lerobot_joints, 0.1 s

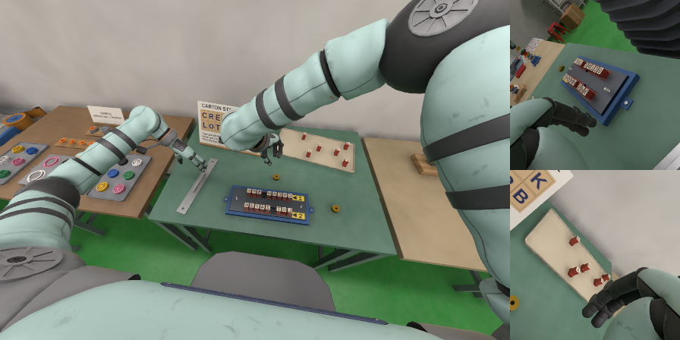R joints 121 12 -114 92 122 -96 151, 430 6 223, -9 -24 -97, 87 -50 4, 26, tips 13 21 104, 20 59 105, 5 59 105. L joints 34 57 -29 84 131 -101 -51, 441 304 123, 5 0 -100, 18 98 0, 81, tips 13 10 103, 20 -89 104, 5 -89 105. Torso joints 358. Base. Head 8 52. Camera 83 13 630, 59 8 -81, 14 -99 0
{"right_j1.pos": 121.3, "right_j2.pos": 11.7, "right_j3.pos": -114.3, "right_j4.pos": 91.6, "right_j5.pos": 122.2, "right_j6.pos": -95.8, "right_j7.pos": 151.0, "right_grip.pos": 32, "right_thumb_x.pos": 12.7, "right_thumb_y.pos": 20.6, "right_thumb_z.pos": 104.0, "right_index_x.pos": 19.6, "right_index_y.pos": 58.8, "right_index_z.pos": 105.3, "right_middle_x.pos": 5.3, "right_middle_y.pos": 59.1, "right_middle_z.pos": 105.2, "left_j1.pos": 33.8, "left_j2.pos": 57.0, "left_j3.pos": -28.8, "left_j4.pos": 84.1, "left_j5.pos": 131.1, "left_j6.pos": -101.2, "left_j7.pos": -51.4, "left_grip.pos": 100, "left_thumb_x.pos": 12.7, "left_thumb_y.pos": 10.4, "left_thumb_z.pos": 103.3, "left_index_x.pos": 20.0, "left_index_y.pos": -88.9, "left_index_z.pos": 104.3, "left_middle_x.pos": 5.4, "left_middle_y.pos": -89.5, "left_middle_z.pos": 105.3, "t1.pos": 358.4, "forward.pos": 0.0, "left.pos": 0.0, "turn_left.pos": 0.0, "pan.pos": 7.9, "tilt.pos": 52.0}

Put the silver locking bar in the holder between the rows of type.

{"right_j1.pos": 121.3, "right_j2.pos": 11.7, "right_j3.pos": -114.4, "right_j4.pos": 91.6, "right_j5.pos": 122.2, "right_j6.pos": -95.7, "right_j7.pos": 151.0, "right_grip.pos": 33, "right_thumb_x.pos": 12.4, "right_thumb_y.pos": 20.0, "right_thumb_z.pos": 104.0, "right_index_x.pos": 19.6, "right_index_y.pos": 58.7, "right_index_z.pos": 105.4, "right_middle_x.pos": 5.3, "right_middle_y.pos": 59.2, "right_middle_z.pos": 105.2, "left_j1.pos": 34.2, "left_j2.pos": 57.6, "left_j3.pos": -29.6, "left_j4.pos": 83.2, "left_j5.pos": 133.9, "left_j6.pos": -103.9, "left_j7.pos": -50.0, "left_grip.pos": 100, "left_thumb_x.pos": 12.7, "left_thumb_y.pos": 10.3, "left_thumb_z.pos": 103.3, "left_index_x.pos": 20.0, "left_index_y.pos": -89.0, "left_index_z.pos": 104.3, "left_middle_x.pos": 5.4, "left_middle_y.pos": -89.5, "left_middle_z.pos": 105.3, "t1.pos": 358.5, "forward.pos": 0.0, "left.pos": -0.2, "turn_left.pos": 0.0, "pan.pos": 7.8, "tilt.pos": 52.0}
